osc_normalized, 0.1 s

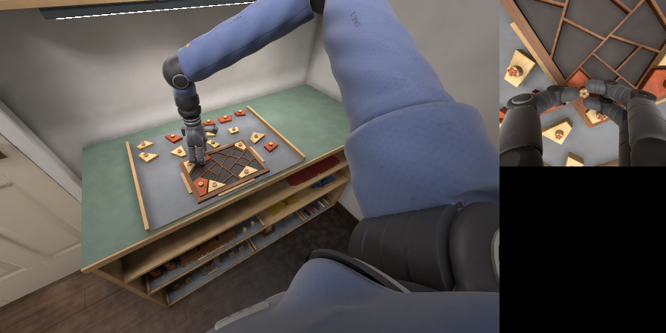R 735 -173 865, 0 0 -100, -84 54 0, 7, tips 0 -17 158, 15 14 159, -15 11 159. Base. Camera 126 -46 1435, 59 -35 -73, -51 -86 0

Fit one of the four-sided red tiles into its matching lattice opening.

[0.000, 0.000, 0.000, 0.000, 0.000, 0.000, 0.90, 0.000, -0.019, 0.000, 0.000, 0.019, 0.000, 0.000, 0.017, 0.002, 0.000, 0.000, 0.000]
